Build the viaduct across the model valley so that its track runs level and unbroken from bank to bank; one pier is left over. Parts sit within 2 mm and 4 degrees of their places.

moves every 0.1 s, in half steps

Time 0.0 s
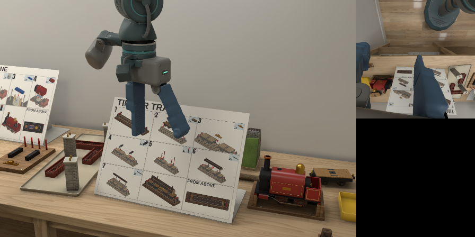C519 R479574439500600499418500557090e399468409

R497498499
B503498500
B510494500
B520488500
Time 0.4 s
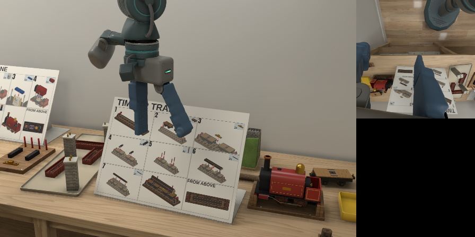C519 R482574440500600500418500557090e402468410

B530481500
B539476499
B546472499
B551469500
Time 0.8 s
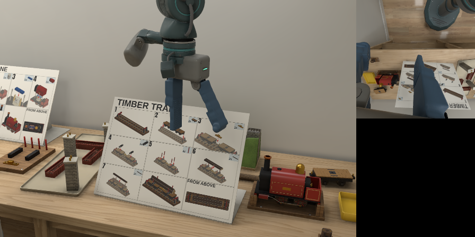C519 R498574447500600499418500557090e419468417

B554466500
R496496498 B556465499
B556465499
B553467499
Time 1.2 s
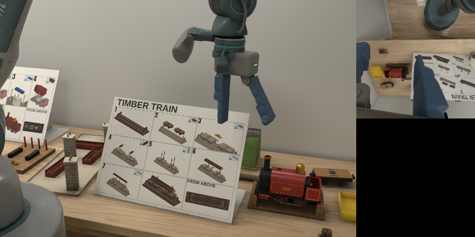C519 R527574459499600499418500557090e444468428

B549470500
B543474500
B535478500
B526484500
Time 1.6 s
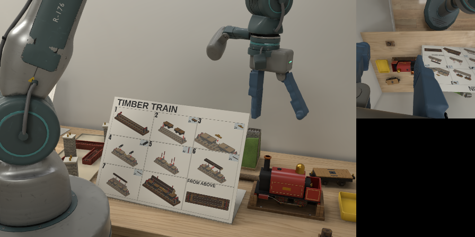C519 R546574468499600499418500557090e464468437

B516490500
hold
hold
R493496500500500500466 B500500500
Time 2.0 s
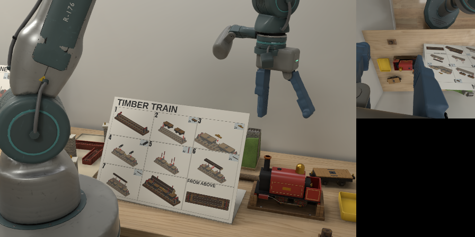C519 R548574468499600499418500557090e468468439

R479498511
R457502522
R427498531501504497500
R410496537502508496500
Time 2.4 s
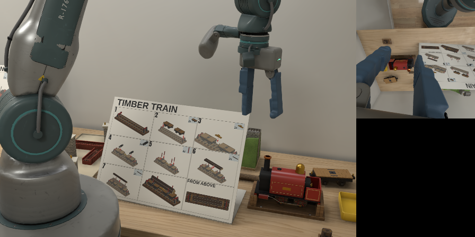C519 R537574474500600499419501559056e462466439

R402496540502512496500
R403498541503516493500
R403498544506516491500
R401496545509516492500
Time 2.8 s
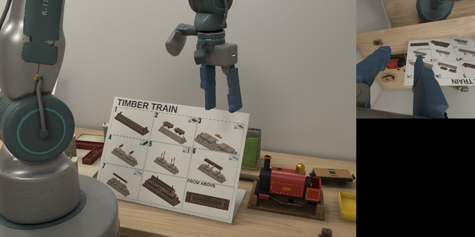C519 R519574482506600501425504566056e447462436

R398496544510518494500
R401496545512518493500
R401498545513516494500
R401498545515516498500
